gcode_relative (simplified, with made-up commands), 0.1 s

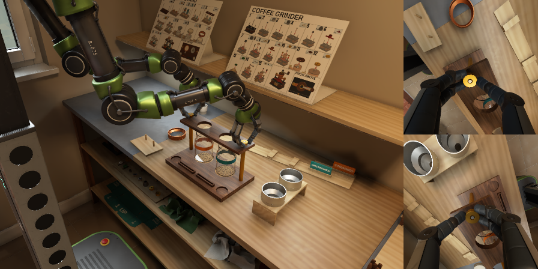R 511 -463 1022, 0 0 -100, -93 36 0, 16, tips 0 -16 144, 12 15 146, -12 19 146. L 510 -170 1023, 1 0 -100, 85 -53 0, 16, tips 0 18 145, 12 -16 147, -12 -15 146. Base. Camera -247 -1043 1623, 58 62 -52, 73 -68 0

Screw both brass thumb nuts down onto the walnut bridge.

T1 G91 G1 X-0.1 Y0.2 Z-0.4 A0.1 B0.0 C1.7 S1.3
T1 M100 (thumb) 0.0 -4.4 1.6
T1 M100 (index) 0.0 3.2 1.0
T1 M100 (middle) 0.0 3.7 1.0
T2 G91 G1 X0.0 Y0.0 Z0.0 A0.1 B0.0 C1.7 S1.5
T2 M100 (thumb) 0.0 4.7 1.9
T2 M100 (index) 0.0 -4.6 1.5
T2 M100 (middle) 0.0 -3.5 1.1
